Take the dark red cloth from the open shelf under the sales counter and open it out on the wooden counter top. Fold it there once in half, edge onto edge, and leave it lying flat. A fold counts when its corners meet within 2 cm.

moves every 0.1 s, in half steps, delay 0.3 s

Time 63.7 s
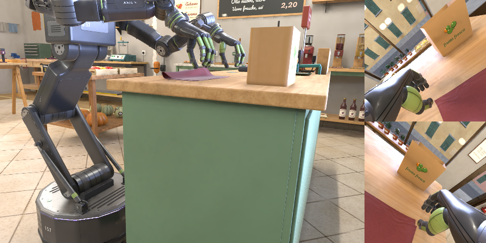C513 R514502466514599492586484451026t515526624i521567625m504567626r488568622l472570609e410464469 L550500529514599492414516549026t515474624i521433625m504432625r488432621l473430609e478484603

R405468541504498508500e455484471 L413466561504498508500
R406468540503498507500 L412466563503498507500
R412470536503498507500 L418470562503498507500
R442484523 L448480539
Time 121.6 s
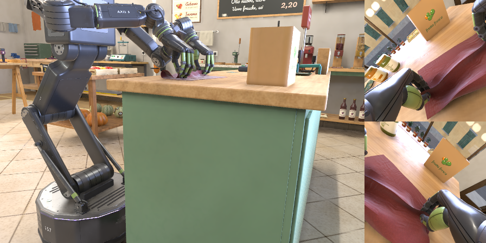C513 R501514485501600500593499463000t515540623i521555625m504555624r487552622l473555609e406469467 L522511540501600499412501548001t516459622i521444625m504443624r487447622l473445609e472497615

Rl500498500 Lt500502501r500501500l500501500
hold
Rt500503499i500497499m500498499r500499500 Lt500498500i500502500m500501500
Rt501508498i500495499m500497499l500499500 Lt501493498i500504499m500502500r500501500l500501500
Rt501510497i500494498m500497499 Lt501490497i500505498m500503499
R499496502t501510497r500499500 L499496502i500506498m500503499r500502500l500501500
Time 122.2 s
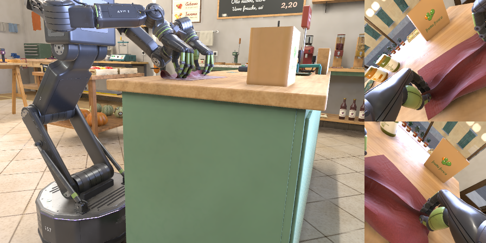C513 R501514485501600499593499463001t515538624i521554625m504555625r487550622l472552610e406469467 L522511539501600500412501547002t515462624i521445625m504443625r487448622l473446610e472497615

R495490504i500493497m500497499l500499500 L496490502l500501500
R488472506500504500500r500499500 L495472504
R480456508500506500500 L493458507500502500500t501491497m500502500
R476448510500506500500t500510497 L490450508
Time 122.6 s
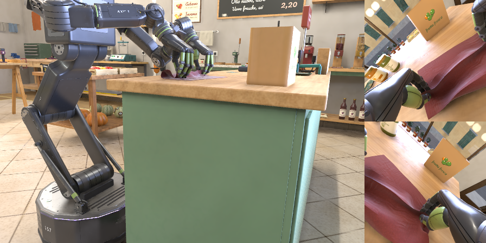C513 R501513486501600500593499463000t516539624i521554626m504553625r487549622l472550610e406469467 L522511540501600500412501548000t516461624i521445625m504446624r487450622l473448610e472497615

R472450512500508500500 L488450506500504500500l500501500
R467450516500510500500 L487450505t501490497i499507498
R463452518499510502500r500499500 L485452507500502500500m500502499
R457452519499510502500l500499500 L483452507500502500500r500501500
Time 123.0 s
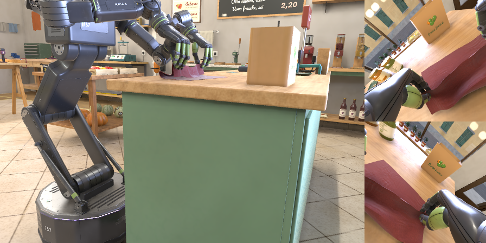C513 R497505487501600500591499459000t516540624i522554625m504552625r487548622l472550610e405466466 L520502541501600500413501549000t516461624i522446625m504447625r487451622l472448610e474495614

R455454520500510500500e492478490 L483452507500504500500t501489496l500501500
R456454521500512500500e496478492 L483452507i499508497
R463460518499510502500e501480496 L485460507500502500500
R478478511 L492478504
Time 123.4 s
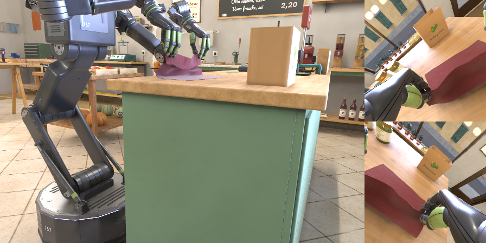C513 R489495491501600499588499452000t516540624i522554626m504552625r487547622l472549610e403463464 L517493542501600499414502550000t515461624i521446626m504447624r487451622l472449610e476492613

hold
hold
hold
hold
